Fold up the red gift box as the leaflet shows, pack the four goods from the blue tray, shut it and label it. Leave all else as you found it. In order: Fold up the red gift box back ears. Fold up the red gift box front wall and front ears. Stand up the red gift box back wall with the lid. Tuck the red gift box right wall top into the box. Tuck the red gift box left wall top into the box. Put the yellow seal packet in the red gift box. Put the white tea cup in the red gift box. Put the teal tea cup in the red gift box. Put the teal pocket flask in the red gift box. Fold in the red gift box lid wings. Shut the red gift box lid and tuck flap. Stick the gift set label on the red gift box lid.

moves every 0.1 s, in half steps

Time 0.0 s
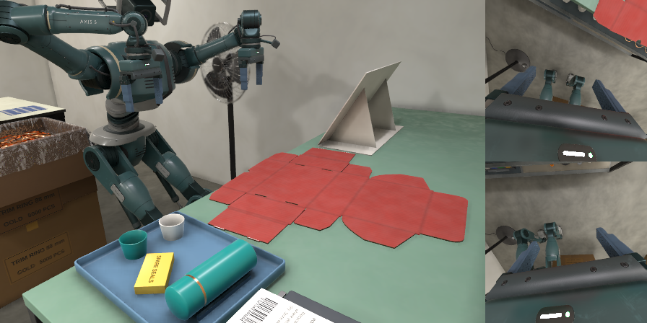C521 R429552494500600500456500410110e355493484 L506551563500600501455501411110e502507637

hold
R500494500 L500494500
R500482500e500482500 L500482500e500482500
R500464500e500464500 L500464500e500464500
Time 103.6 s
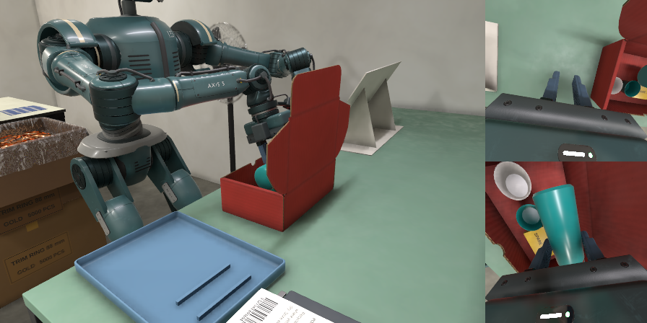C521 R522580439530593478575463445055e440530413 L553576496528594478438501422026e531533583

R530598478
R521570484
R508540494499500498510
R500516500499500498508
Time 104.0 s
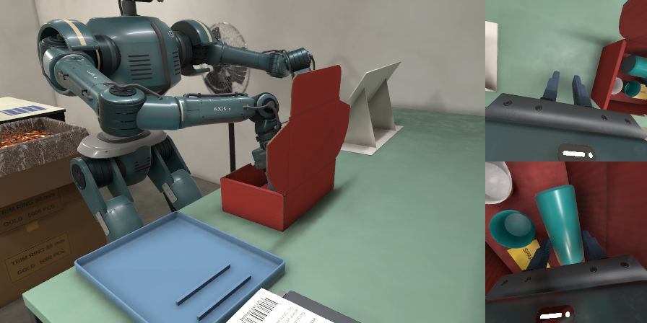C521 R526596436530593478575462445064e441537416 L553576496528594478438501422026e531533583

hold
R500502500
hold
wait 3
R500498500
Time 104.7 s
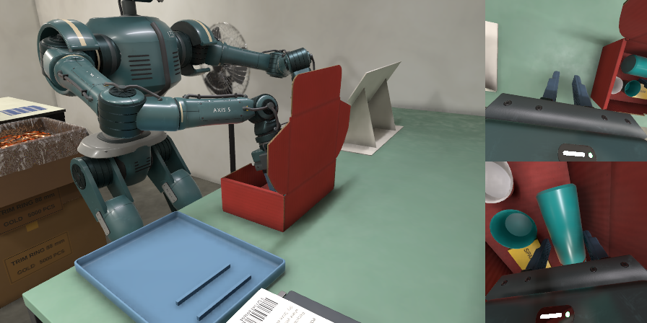C521 R526596436531593478575462445063e441537416 L553576496528594478438501422026e531533583

hold
hold
hold
R489464509 L499488494503516501510
R477428517502498499473 L499474487504532500500
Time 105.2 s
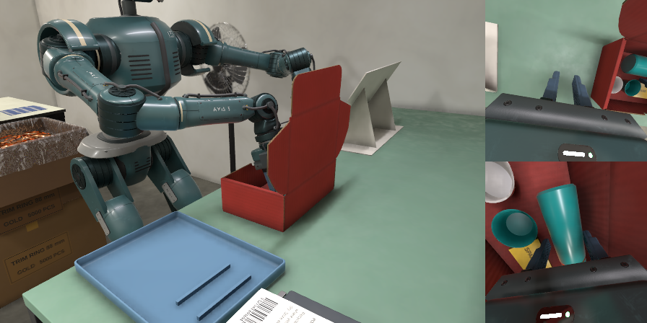C521 R525594437530593478575462445063e441536416 L553576496527594478435501424028e531533582

R469404520514496496500 L499466483504540500500
R466406517528494494500 L499468483504540500500
R465414504536494493500 L499470483505540502500
R462424488538494492500 L497468484505540502500
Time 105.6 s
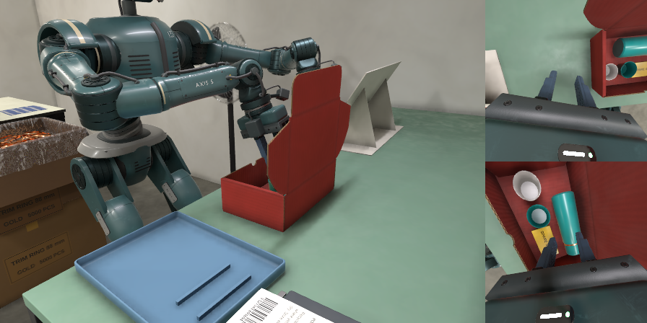C521 R519575440535594494575468442036e433531408 L553569492520595475416503446036e532530580

R458442464537494490500 L497468484504540500500
R457458442537494490500 L497468484504540500500
R455468428538494492500e411504462 L497470484504540500500
R456470423538494492500 L500468485504538500500
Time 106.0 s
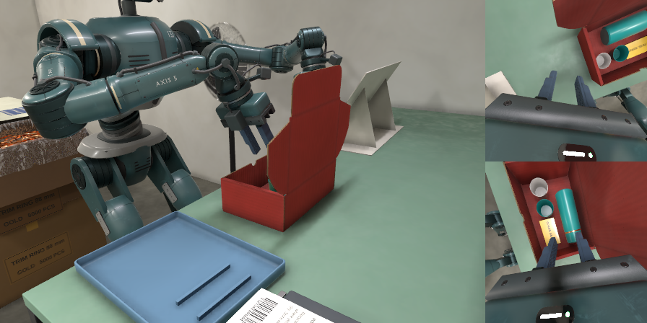C521 R510565430540589520576480439036e416532399 L552562489511596473404504472036e533528576

R454468420537494490500 L500468485506538499500
R454468420537494490500 L500468485506540499500
R454470420537494490500 L498470486505540502500
R458470420535492491500 L499468487505540502500
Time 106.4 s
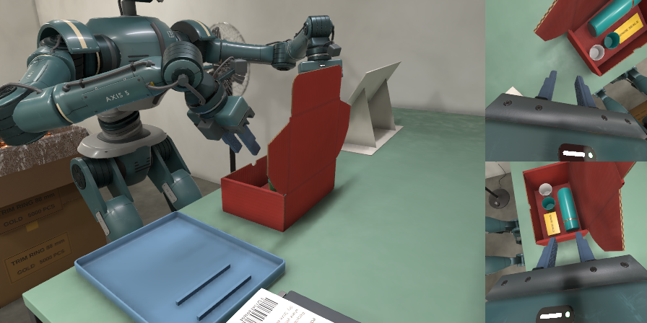C521 R500559413544578545578492438036e403533396 L552556486504597475400504500036e535525570

R476474421531494491500 L498468486504540500500e504476474
R501480423527496492500 L500470485504538500500
R536490432517498495500 L501472487504536500500
R563498440 L501476488504534500500
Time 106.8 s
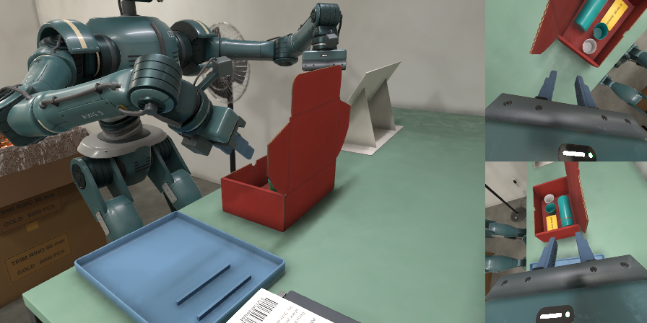C521 R499555397546565560580500439036e408533397 L552549483497598479404503528036e535520563

R557502460 L503478488504534500500
L505478487504538500500
L509476481504536500500
R502502499498500501500 L518474472504532500500
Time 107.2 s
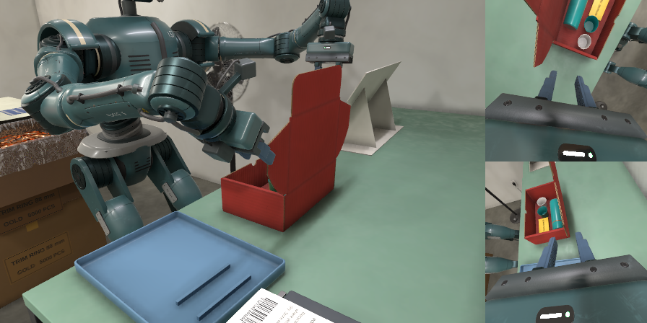C521 R506555392546565561580500440036e419529400 L553545480491598483414501552036e535517556

R502502499 L537480460503522501500
L558490444
L559496446
L538500466499500498500
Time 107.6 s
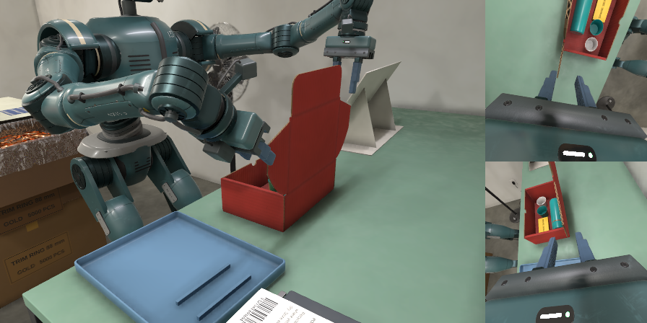C521 R507555392545565560580500440036e419529400 L563542470488598486420499560036e532510539

hold
hold
hold
R511516515 L496530495
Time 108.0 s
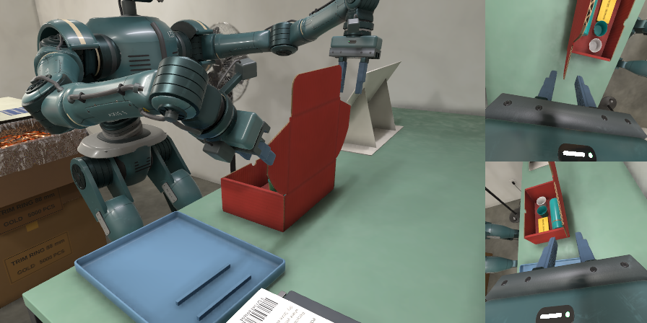C521 R507555392545566560580500440036e419529400 L564542469489598486420500560036e531510537

R523532532501500502478 L490558491500498500478
R529542542501498502500 L489576490
R527538536e506514508 L492570491e501532508
R517524523e500506504 L495544493
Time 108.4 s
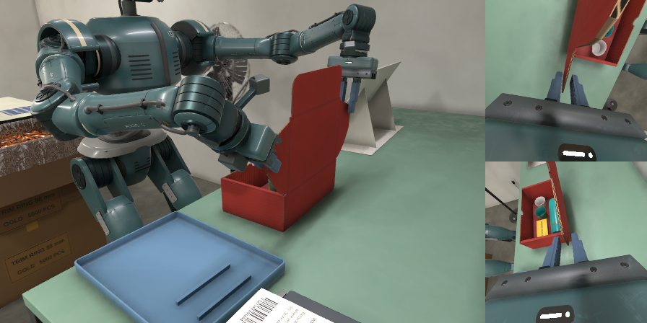C521 R512562399545566561580501441017e421533402 L562556467489598486420500560014e532517539

Re499504503
L500500500
R499500498500500500486 L500500500500500500486
hold
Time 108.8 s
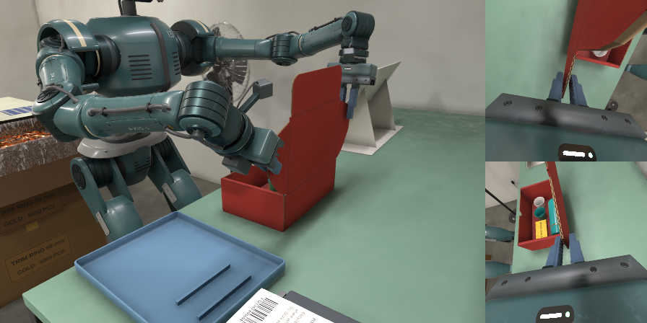C521 R512563400545566561580500441014e421533402 L562557467489598486420500560014e532518539

R500500500
hold
hold
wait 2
L500500500
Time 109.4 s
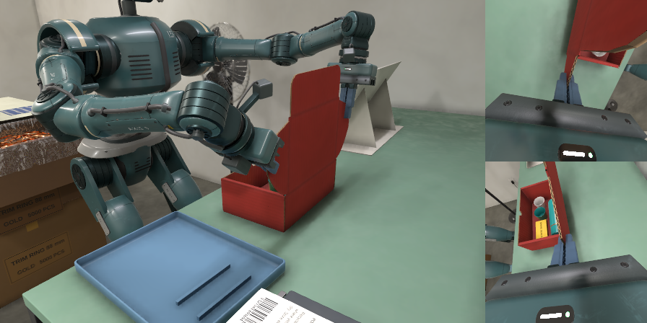C521 R512563400545566561580500441002e421534402 L562557467489598486420500560002e532518539

R498500501500504500500 L498500501500498500500
R493500505500516500500 L495500502500484500500
R489500509501530502500 L490500507500470500500
R486502513501538502500 L486500508500462500500
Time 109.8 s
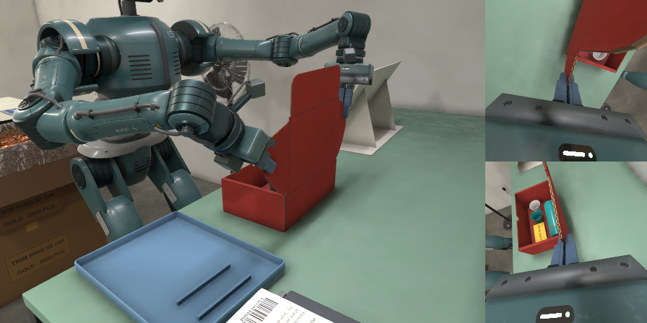C521 R511563401553566554571500429002e414536400 L561557467491598485412500548002e532519541

R485502515501540502500 L484502507500460500500
R486502517501540502500 L485502505500460500500
R488502516502538504500 L485502505500460500500
R490502517502538504500 L484502503501460502500
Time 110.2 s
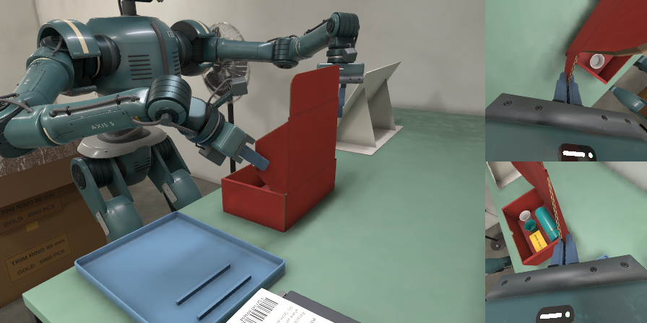C521 R508563404567565536548500412002e399539397 L558557469497598482402500521002e534521546

R491504519502540504500e459486492 L484502503503460501500
R493504518502540504500 L483502501503460501500
R493506518502538504500 L485502500500460500500
R495506519502538504500 L484502498502460499500
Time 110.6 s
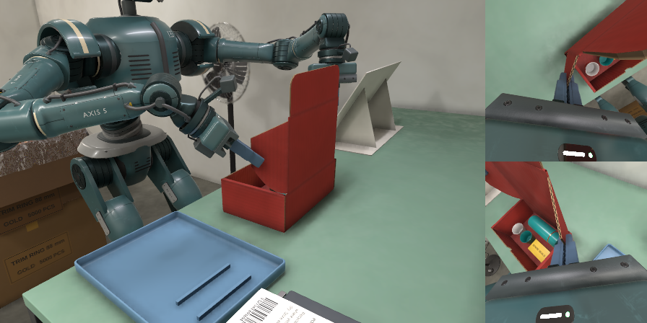C521 R507563408575565515521499402002e391536396 L554557469502598482400500493002e534522549

R495506519502538505500 L484502498503460501500e500500500
R498508520502538505500 L485502496501460502500e500498500
R500508520502538505500 L485504496501462502500e500498500
R502510519502538505500 L487504495503462501500
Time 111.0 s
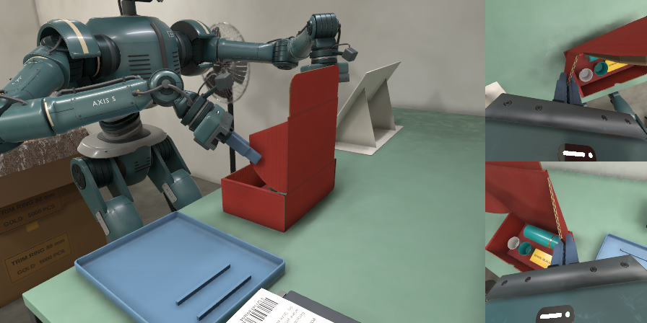C521 R507562412576564494493499400002e392537396 L551557468506598483406500465002e534522549

R502510519502538505500 L486504493503460501500
R504510518504540505500 L485504491503460501500
R506510519504540505500 L485504491501460502500
R505510517503538503500 L487504490501462502500
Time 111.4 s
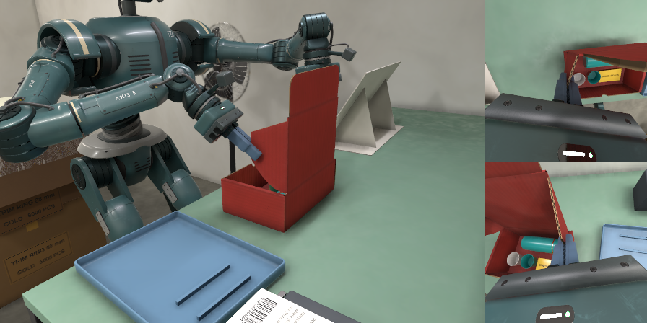C521 R507562416572564473465499406002e400541398 L548557467511598485420500440002e534522547

R507512516503538503500 L487504490500460500500
R506514519502538499500 L485506491499462498500
R506518519499538498500 L484508494496462495500
R502522519496534491500 L480512498492466491500
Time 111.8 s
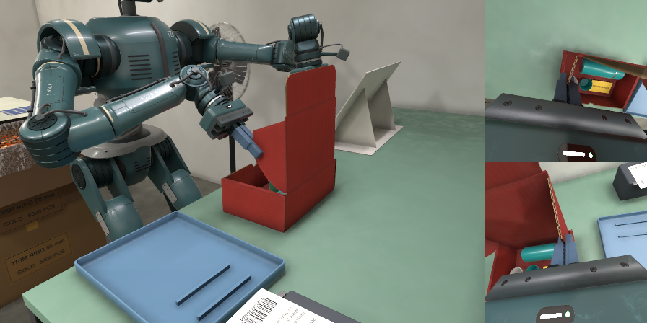C521 R508563420565560453441499419002e412546403 L545558465519597486439500421002e533523546

R498528516493528484500 L477518503487472486500
R493532514489518479500 L476522510482482479500
R490536511485510476500 L476528515481492476500
R486540508482502475500 L479532516480498474500
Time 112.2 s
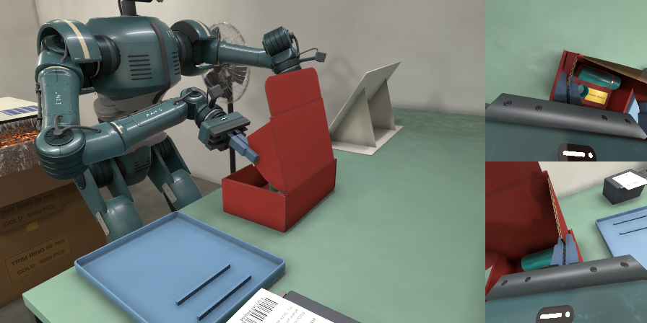C521 R506566424569539439433503426002e413554407 L540561467538589474448497415002e534528552

R486540504481498476500e465526504 L481534517482504473500e501522548
R487540499478492479500e460516498 L486534519485510471500
R487536495480488485500e458508494 L488532518491514474500
R490528493489490494500 L494522511496510486500
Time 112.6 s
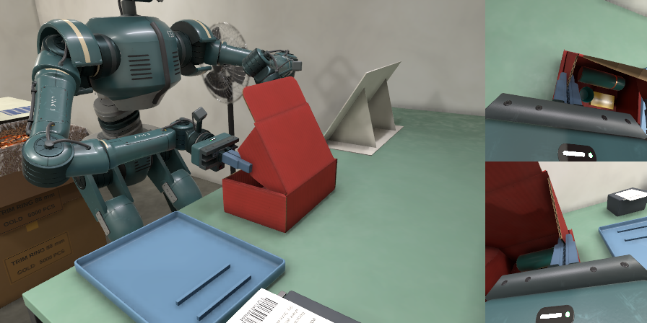C521 R504571425578517440439502421002e405558407 L537565470553576462443499418002e534532562

L498514505
hold
hold
L499506503504502505524
L494500507
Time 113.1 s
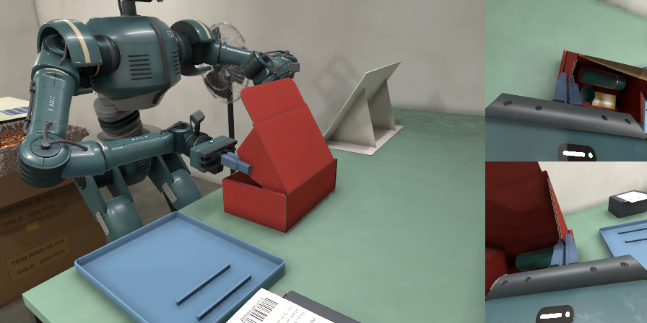C521 R503572425580514441441501420002e404558407 L537566471554574460441500419005e533533563

L476470519
L462438534503502501500
L475442544506512499500
L503464547512524501500
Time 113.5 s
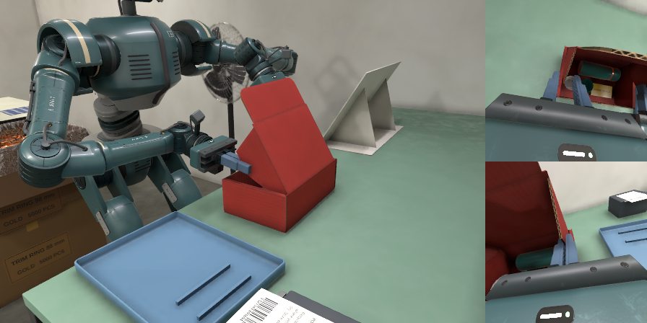C521 R503572425580515441441501420002e404558407 L531558476552575460439500420026e534529566

L523478542514534503500
L529482536514536503538
L527480523514536503500
L525478513514534503500
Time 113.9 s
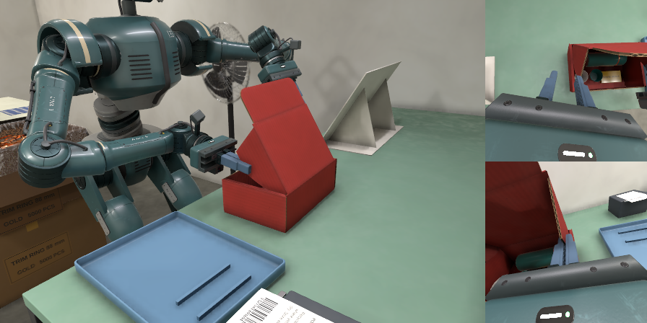C521 R503572425580515441441501420002e404558407 L535554484542580457423506437034e533524580

L523474499515534504500
L523472492518534505500e504474489
L521470484518536505500e507474482
L523470483518534505500
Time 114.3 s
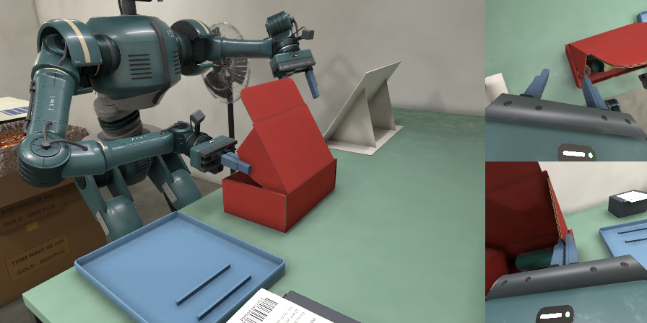C521 R503572425580515441441501420002e404558407 L541547484527587458408510462064e533519579

L522468481516534506500
L520468480516534506500
L515472480517534504500
L515474478517534504500
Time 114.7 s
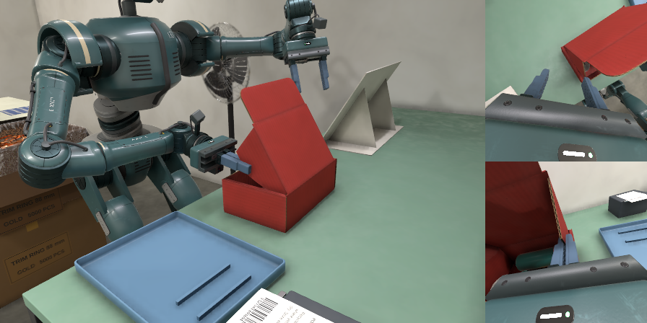C521 R503572425580515441441501420002e404558407 L545541480513592464401509486064e535515571

L510476474515534504500
L508478468515534504500
L498478451512536503500
L490478432510538502500
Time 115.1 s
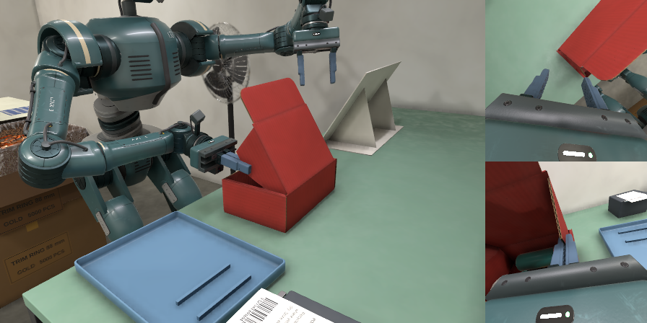C521 R503572425580515441441501420002e404558407 L546536473502596472401506512064e535511558

L479482417507538501500
L472488412504536500500e478476405
L463494411505538502500e470478406
L459500415505538502500e464480409
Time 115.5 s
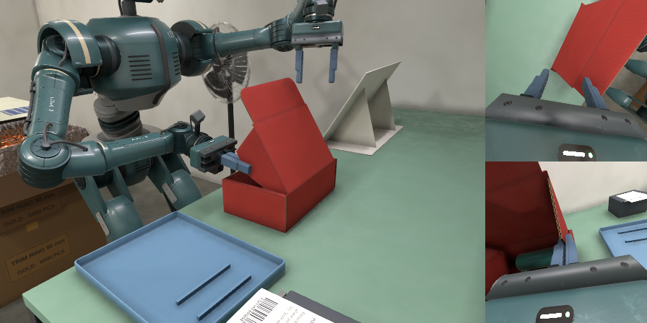C521 R503572425580515441441501420002e404558407 L540533456493597477408503539064e531506537

L447508423505538502500
L443514433504534500500
L461510460503522501500
hold
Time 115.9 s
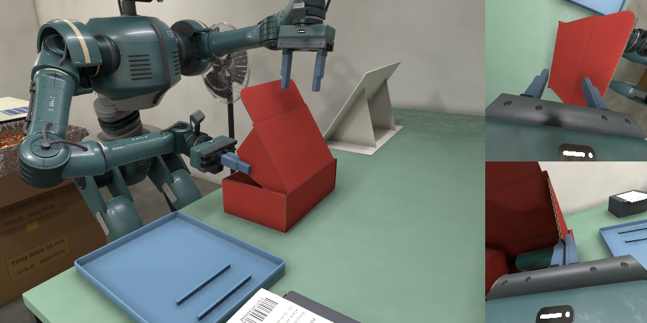C521 R503572425580515441441501420002e404558407 L530535443488598483420500559064e523505522

hold
L502500499
L497504499
L485516506
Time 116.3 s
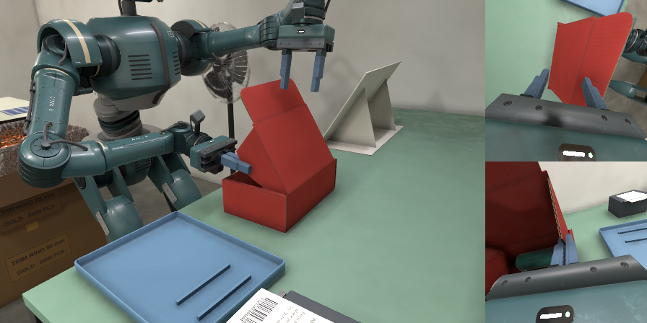C521 R503572425580515441441501420002e404558407 L529535442487598483420500560064e523505522

L472528516500498500500
L466536522
L471536519
L478546514
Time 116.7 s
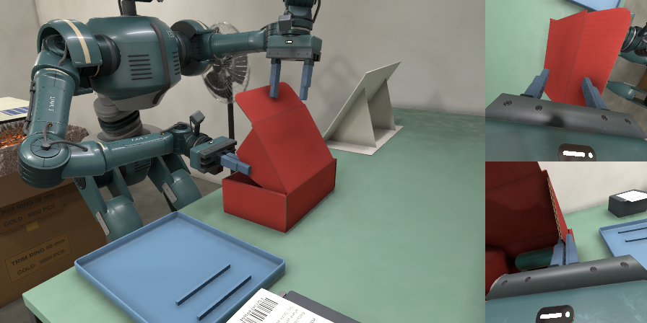C521 R503573425580515441441501420002e403558407 L523541446488598482419500559064e527510528

L485556511502500499497
L493560505
L502554499500500500492e506520508
L507546495
